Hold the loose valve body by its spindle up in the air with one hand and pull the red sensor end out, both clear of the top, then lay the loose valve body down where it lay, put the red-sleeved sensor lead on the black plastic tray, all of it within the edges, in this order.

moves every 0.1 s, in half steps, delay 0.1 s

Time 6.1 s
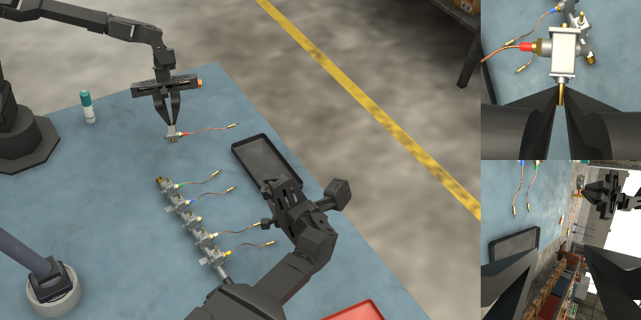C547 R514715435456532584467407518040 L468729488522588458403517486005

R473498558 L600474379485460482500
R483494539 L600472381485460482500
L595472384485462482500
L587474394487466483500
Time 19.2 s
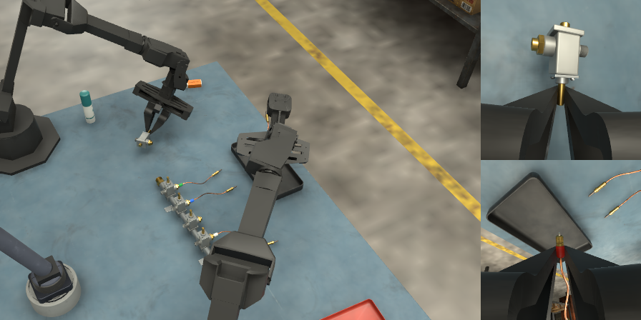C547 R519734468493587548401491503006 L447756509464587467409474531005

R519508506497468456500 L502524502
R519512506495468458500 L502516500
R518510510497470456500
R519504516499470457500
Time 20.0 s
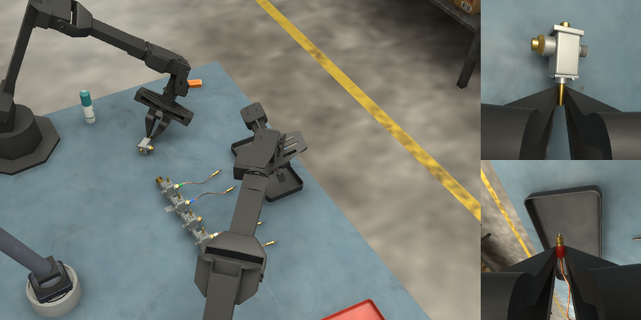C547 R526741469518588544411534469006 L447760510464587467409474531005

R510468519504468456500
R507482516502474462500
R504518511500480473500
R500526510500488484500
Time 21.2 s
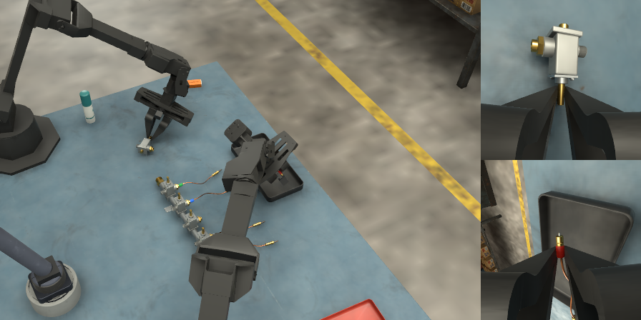C547 R528748472532583546430553452006 L447760510464587467409474531011

hold
R496490507 L502492500
R492492517509502498500 L510470502500500490500
R490498526513506497500 L516442503501500484524
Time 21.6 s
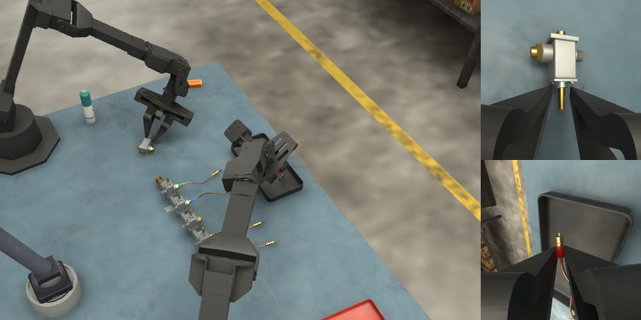C547 R528749472532583546430553452006 L447761510464587467409474531016

R485510531515508497500 L518406504
R483526529513508497500 L513372505
R485532523511506496500 L509350504502498490500
R490530518 L505346503502498492500
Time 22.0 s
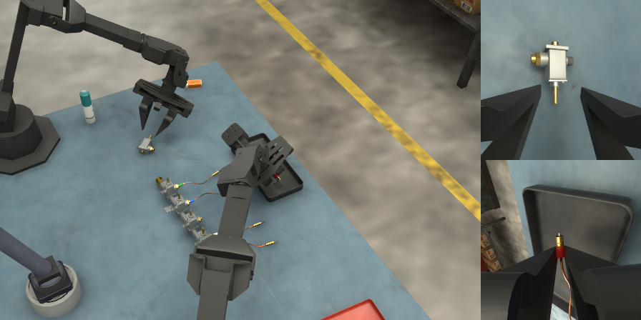C547 R526754475534581548428555457006 L448751510466588467408476532039

R493524513 L503354503501498494500
R496522507 L504374501
R497512505 L504406501
L504434501
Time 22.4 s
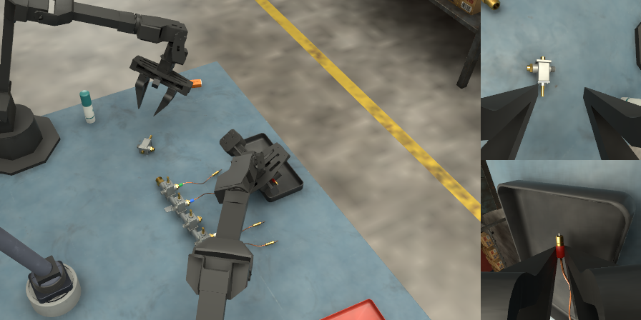C547 R526760476536580549429557460006 L448734510465587467408475531040

hold
hold
hold
R495490503504498499510
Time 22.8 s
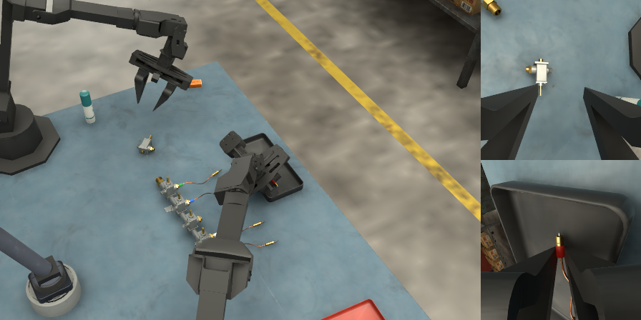C547 R526760476536579549429557459006 L448732510465587467408475531040

R495490503504498499508
R495490503502500500500
hold
hold
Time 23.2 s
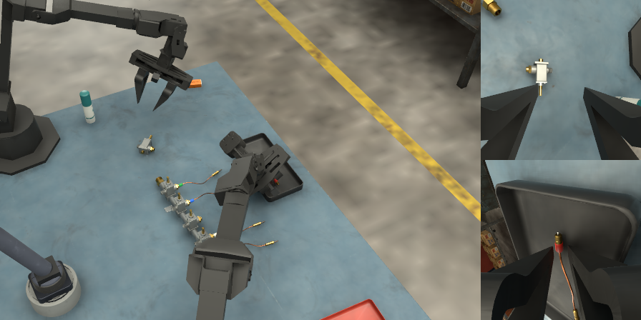C547 R526760477536578550430559460012 L448732510465587467408475531040

R493464505506500501500
R494424511512500501500
R492382510515500499500
R492340507515500499527
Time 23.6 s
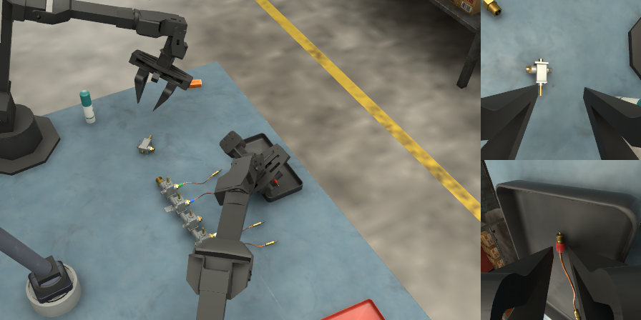C547 R526760477536579550429558460013 L448732510465587467408475531040

R491310494513500499500
R490296479513500499500
R488304469512500501500
R486324462510500500500
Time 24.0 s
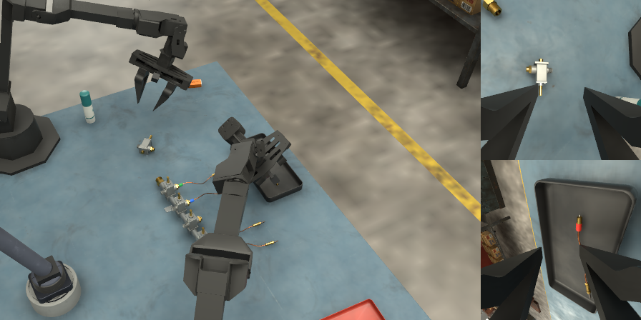C547 R525745474536579549429557460037 L448732510465587467408475531040

R488358469
R490390479
hold
hold
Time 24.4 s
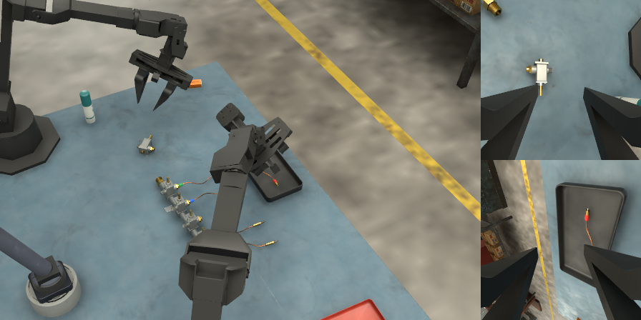C547 R524733470535580549428557460040 L448732510465587467408475531040

hold
hold
hold
hold
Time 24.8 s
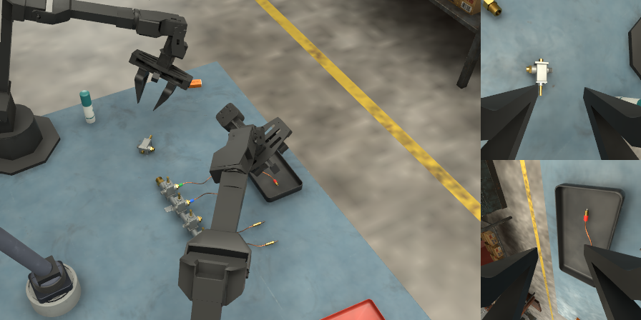C547 R524734469535580548428556459040 L448732510465587467408475531040

hold
hold
hold
hold
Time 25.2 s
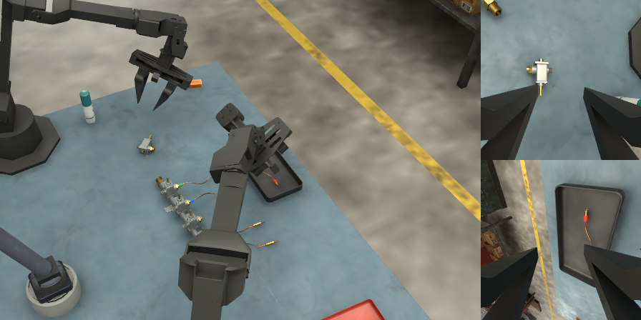C547 R524734469535580548428556459040 L448731510465587467408475531040

hold
hold
hold
hold
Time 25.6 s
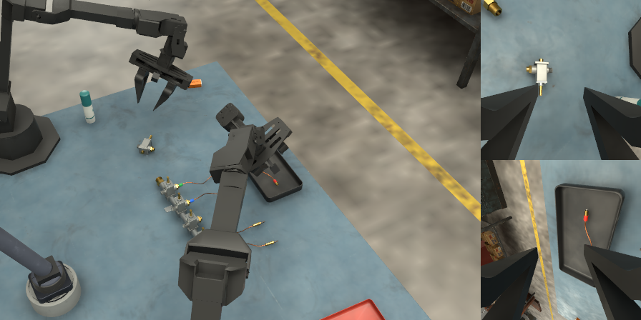C547 R524734469535580548428556459040 L448731510465587467408475531040

hold
hold
hold
hold
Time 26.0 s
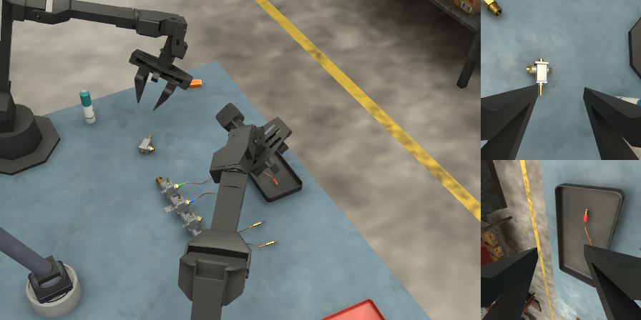C547 R524734469535580548428556459040 L448731510465587467408475531040

done
